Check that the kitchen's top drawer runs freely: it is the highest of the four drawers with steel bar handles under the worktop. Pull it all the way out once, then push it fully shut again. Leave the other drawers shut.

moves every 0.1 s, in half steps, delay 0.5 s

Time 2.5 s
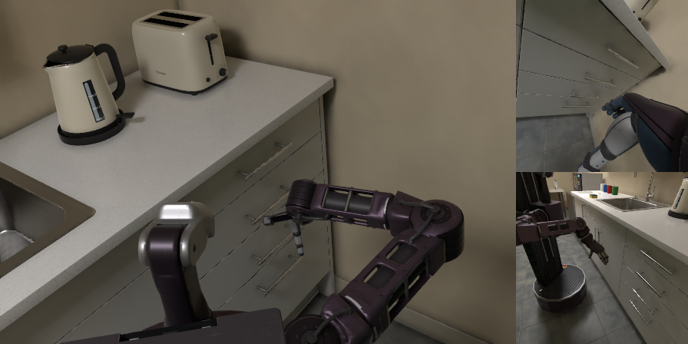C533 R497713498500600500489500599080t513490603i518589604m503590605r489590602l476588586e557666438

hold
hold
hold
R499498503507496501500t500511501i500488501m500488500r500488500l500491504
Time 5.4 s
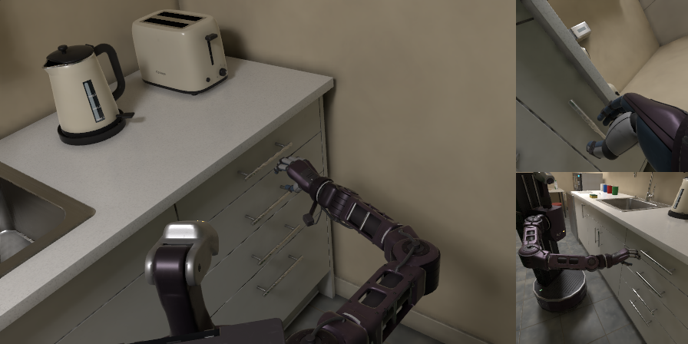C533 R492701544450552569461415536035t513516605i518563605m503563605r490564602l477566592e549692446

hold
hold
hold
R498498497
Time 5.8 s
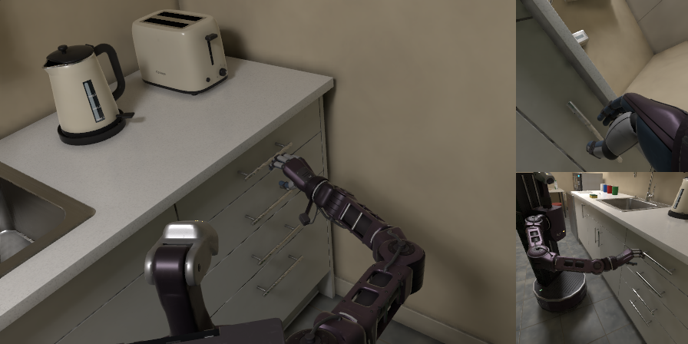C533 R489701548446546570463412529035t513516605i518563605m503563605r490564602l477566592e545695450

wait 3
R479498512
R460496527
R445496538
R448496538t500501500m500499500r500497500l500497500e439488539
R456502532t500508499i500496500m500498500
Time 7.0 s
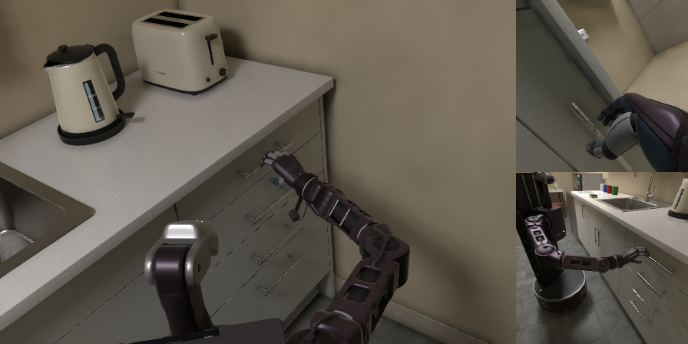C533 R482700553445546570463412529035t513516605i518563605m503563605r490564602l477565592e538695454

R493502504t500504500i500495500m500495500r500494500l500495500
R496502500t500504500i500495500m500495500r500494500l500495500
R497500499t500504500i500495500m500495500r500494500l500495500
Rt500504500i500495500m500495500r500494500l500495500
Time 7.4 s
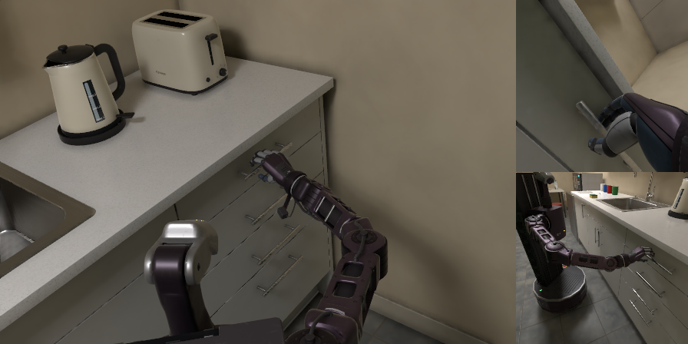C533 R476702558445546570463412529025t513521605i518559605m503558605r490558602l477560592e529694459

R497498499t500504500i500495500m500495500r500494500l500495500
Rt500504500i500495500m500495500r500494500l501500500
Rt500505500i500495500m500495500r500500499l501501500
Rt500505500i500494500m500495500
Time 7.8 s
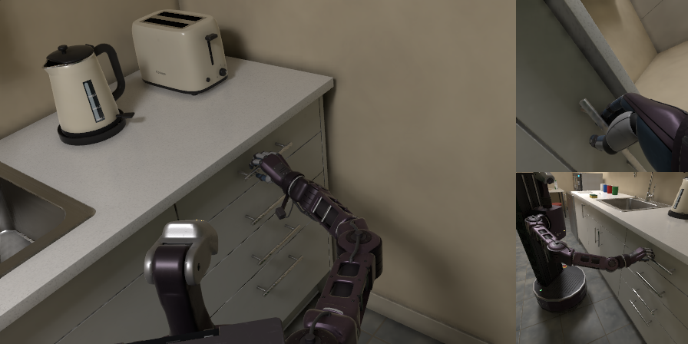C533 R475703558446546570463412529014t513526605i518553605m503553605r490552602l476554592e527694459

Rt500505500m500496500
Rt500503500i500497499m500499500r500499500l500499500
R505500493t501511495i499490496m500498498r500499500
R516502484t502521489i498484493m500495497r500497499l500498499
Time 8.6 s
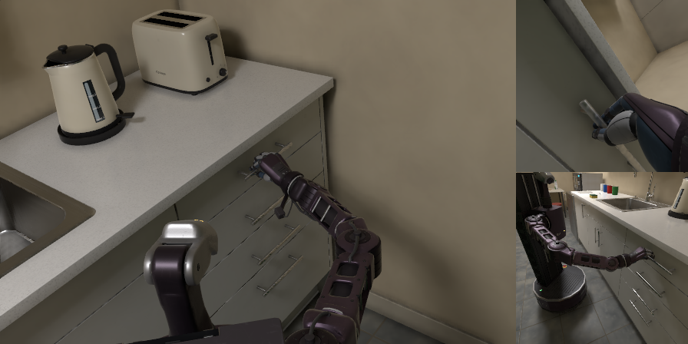C533 R474702559446546570463412529000t513535605i518547607m503543605r489548602l477552592e526694460

R588496428t503523487i498483492r500497499
R586496429500500500500
R586496429
R587496426
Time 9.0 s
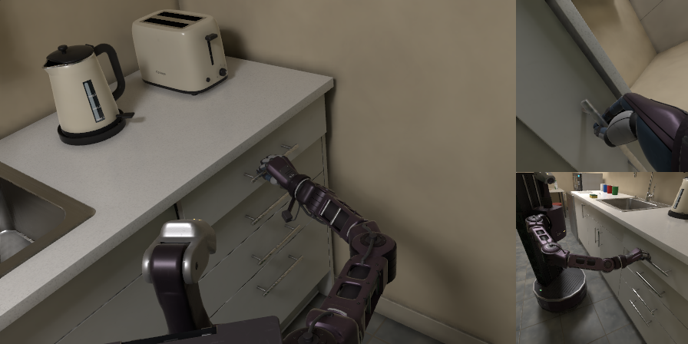C533 R481703554446546570463412529000t513540602i517545606m504541604r490547602l477551591e534695456

R589496425i496483493
R589496425
R587496426i496483492
R587498426i496482491l499499500
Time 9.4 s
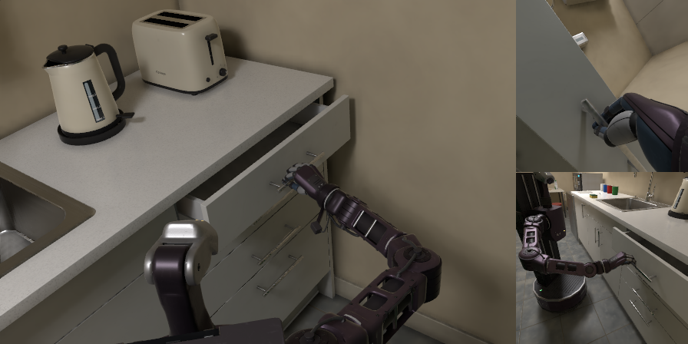C533 R497703541446546571463412529000t514540602i520544605m505540604r490547602l477551591e551695444

R587498426
R589498425i497483492r500497499
R587496426l500498500
R587496426
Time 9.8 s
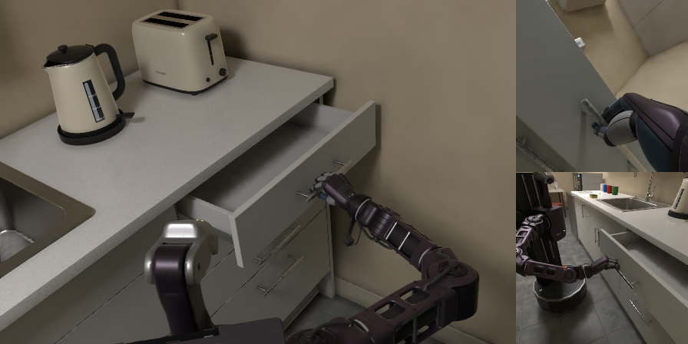C533 R513703527446546571463412529000t514540602i520545606m505540603r490546602l478551591e563693430

R588496428
R588496428
R589496425
R589496425
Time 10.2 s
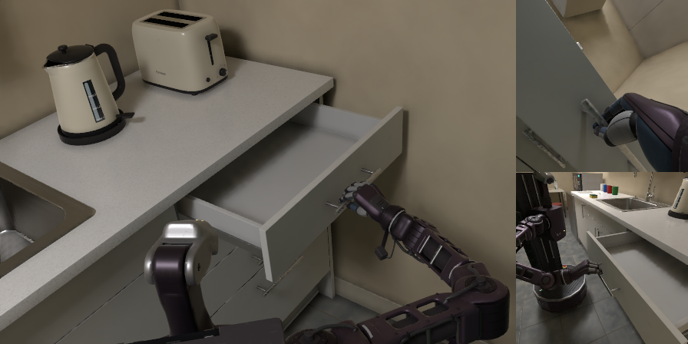C533 R529703514446546571463412529000t513540602i518545606m505540603r490546602l477552592e571689416

R584496430
R577496436
R564496446
R550496458
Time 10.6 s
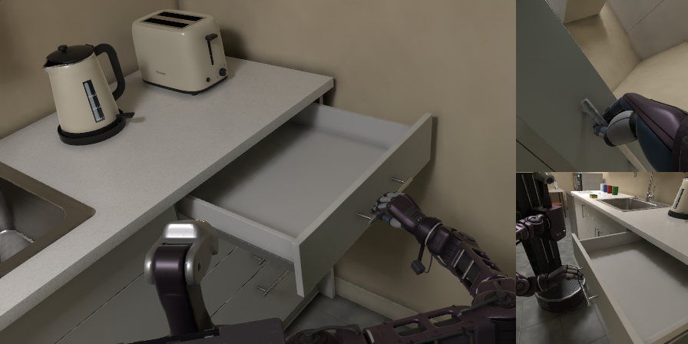C533 R546703501446546571463412529000t513540602i517545606m505540603r489546602l477551592e575686403

R537496468
R527496475t503523486l499498500
R518496483
Rr501496498
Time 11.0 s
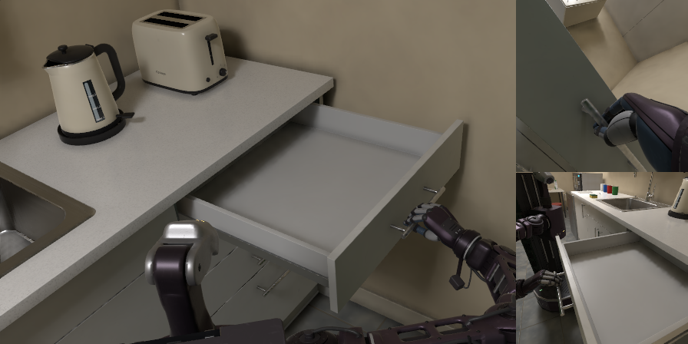C533 R561703489446546571463412529000t513540602i517545606m505540603r489546602l477551592e576683394

Rl500497499
R509496491l500496499
R510496490
R509496491l500497499
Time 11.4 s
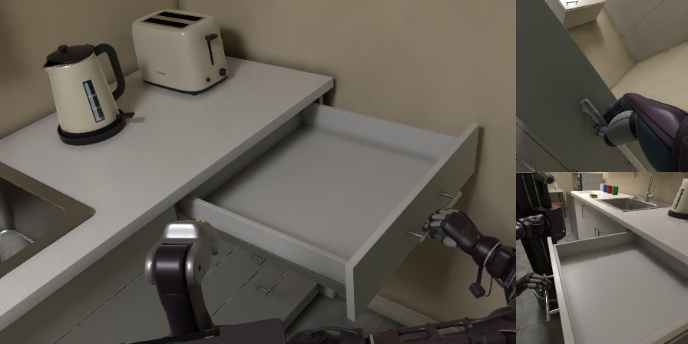C533 R567703484446546570463412529000t513540602i517545606m505540603r489547602l477551592e576682391

R499498498
R484502512
R465506527r500497499
R442508544l500498500
R421508563
R411504571t504522487i499484492r500499500
R402502578l500499500
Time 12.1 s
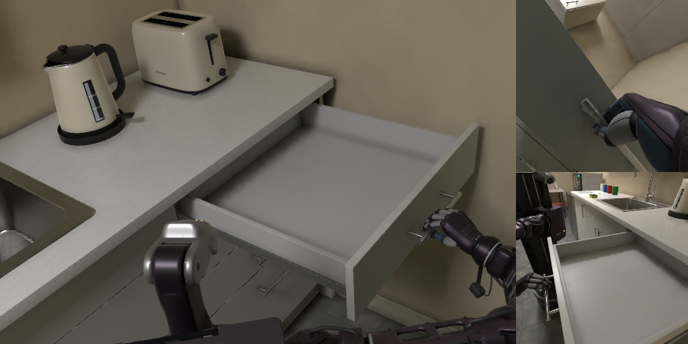C533 R567703484446546570463412529000t513540602i517545606m505540603r490546602l477551592e576682391

R403502577
R404500574t504521488r500499500
R406500573
R404500574e480518571
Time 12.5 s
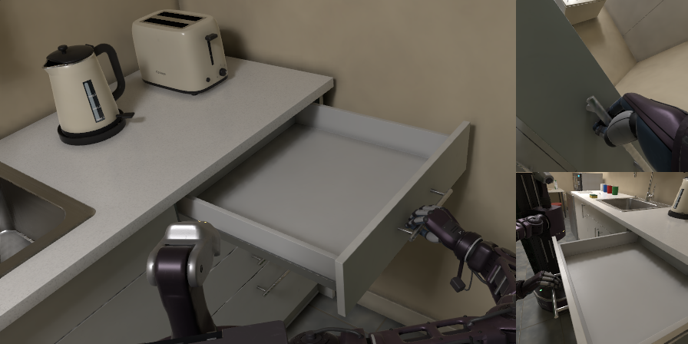C533 R558704492446546571463412529000t512541602i517543605m505540603r490543601l477549591e576683394

R402500575r500499500e473514579
R401498576
R402498575t503518489i499486493m499496498
R402500575t502510495i500491497m499499500
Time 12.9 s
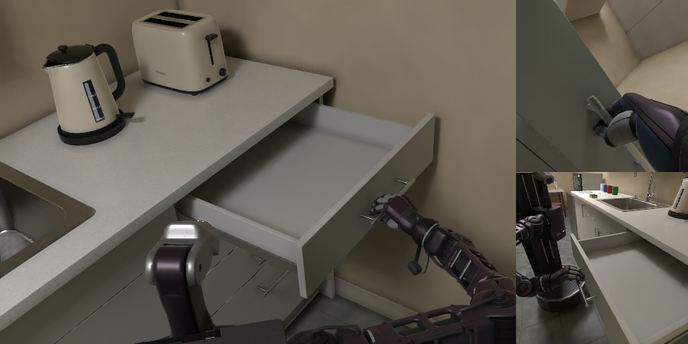C533 R540704506446546570463412529000t512541602i517543605m505540603r490542601l477548591e574687405

R402500575t501501499i501496499m499501501r500501501
R401500576t500495501i501500501m499503502r500502501l500501500
R402500575t500496500
R402500575
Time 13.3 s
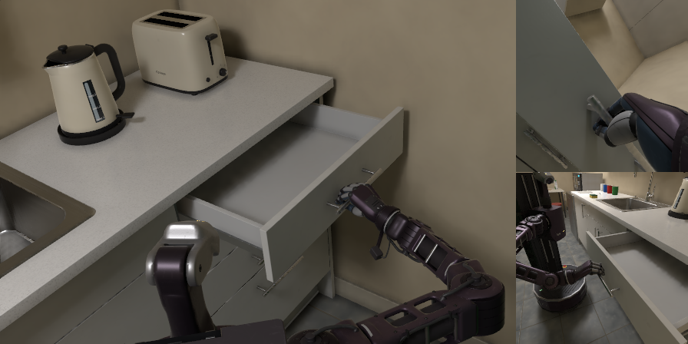C533 R523704520446546570463412529000t512541602i517543605m505540603r490541601l477548591e570690419

R404500574m500501500
R402500575
R404502574m501499500l500501500
R410502569
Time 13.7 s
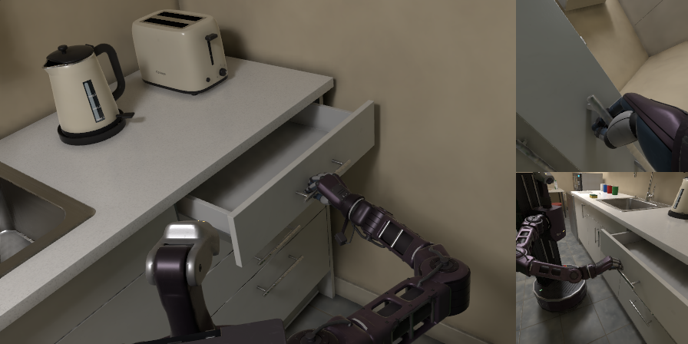C533 R506704534446546570463412529000t512537602i519541605m503541604r490543602l477549591e561693434

R420502561
R433500549
R448500538m500499499l500501500
R462500526
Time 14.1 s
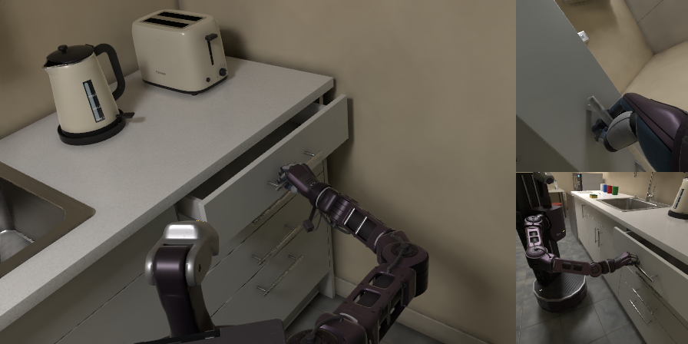C533 R488704548446546570463412529000t511534602i518539605m503543605r490543602l477549591e546695448

R473500517
R484500509
hold
Rl500501500
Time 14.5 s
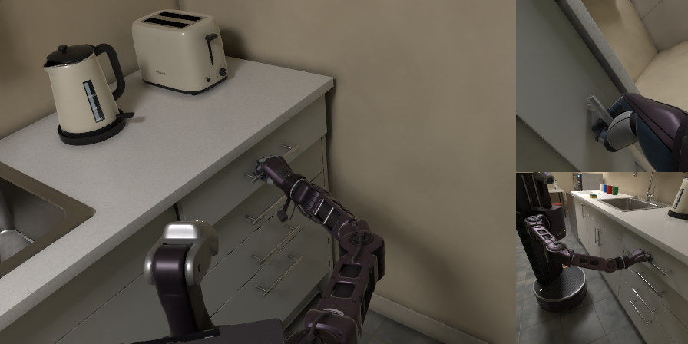C533 R475704559446546570463412530000t511535602i518540605m503543606r490543602l477550591e528695459

R493502504
hold
hold
R499502498t501499500i501507502m500502500r499502500l500502501
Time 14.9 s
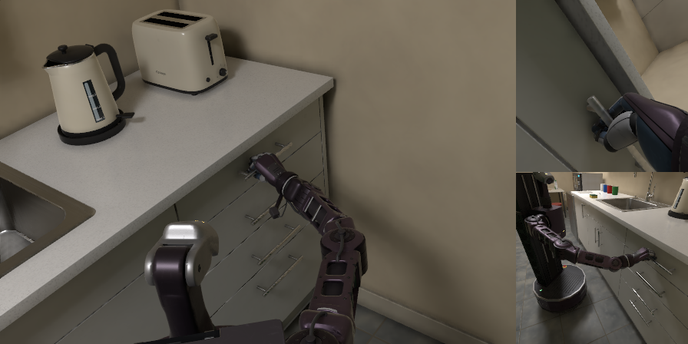C533 R471704561446546570463412529000t511534602i518539604m503542605r490543602l477551591e520695462

R503498494t500489501i502518504m500507500r499508501l499508501
R506496490t500478501i502527503m500521501r500517501l500511501
R509492488t501477501i502528503m500524501r500519500l500511500
R512490484i501527500m500518500l501511499
R514488483t501493500i500524497r500509499l500508499
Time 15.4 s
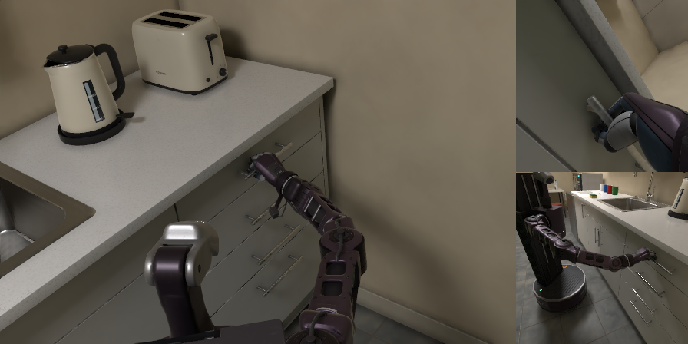C533 R471704561446546570463412529000t511534602i518538604m503542605r490543602l477552591e519695462

R520482478i499520494r500506500
R532480471i498510496
R550482458i499499500
R564490446t501501501i500494502
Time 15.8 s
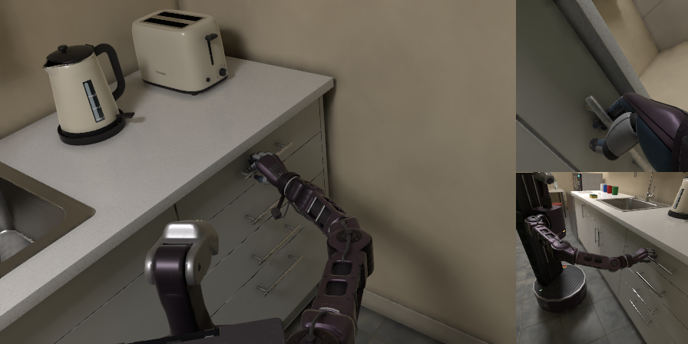C533 R473704560446546570463412530025t511517604i519550608m503559606r489558603l477562593e523695461

R573496438i500493502
R574498436
R560498448
R540500461
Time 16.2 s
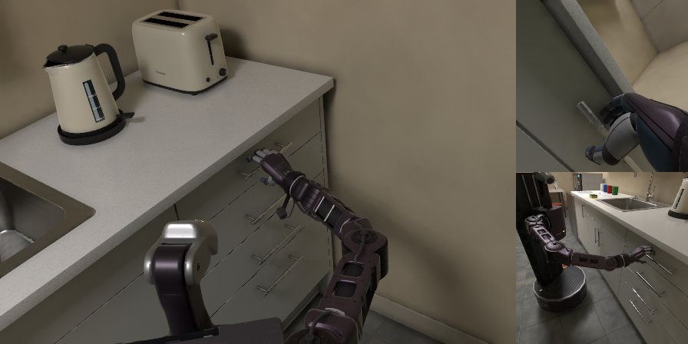C533 R477701556446546571463412529049t512510603i518574603m503567605r489568602l477570592e531694458

R519500480
hold
R501498497
hold
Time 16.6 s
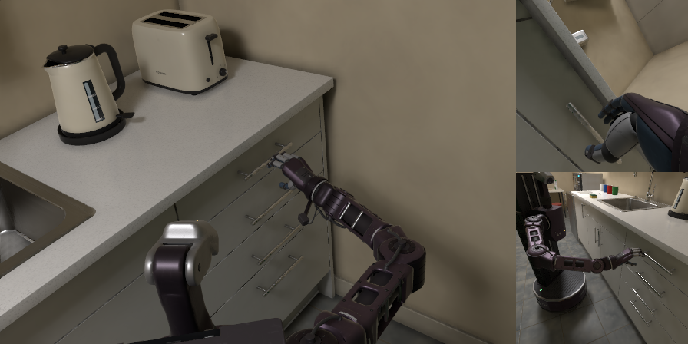C533 R490700546446546571463412530045t512510604i518568606m503567605r489568602l477570592e547694448

hold
hold
hold
hold
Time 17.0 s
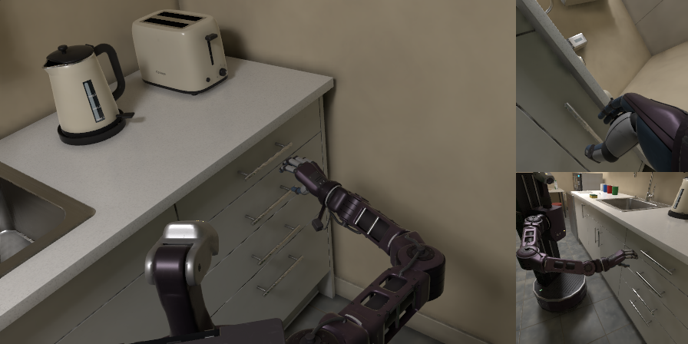C533 R496700541446546571463412529044t512511604i518567606m503567605r489568602l477570592e552693443

hold
hold
hold
hold
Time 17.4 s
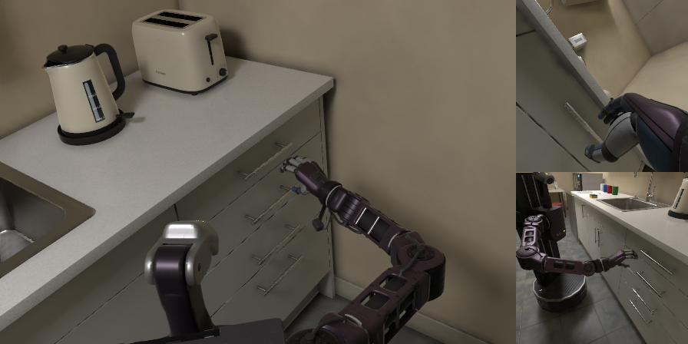C533 R496700541446546570463412529044t512511604i518567606m503567605r489568602l477570592e552693443

hold
hold
hold
hold
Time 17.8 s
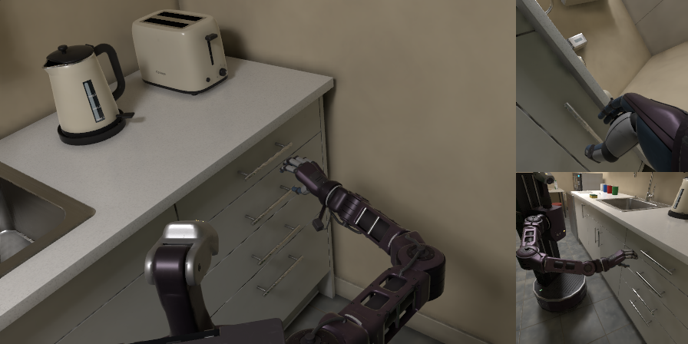C533 R496700541446546570463412529044t512511604i518567606m503567605r489568602l477570592e552693443

done
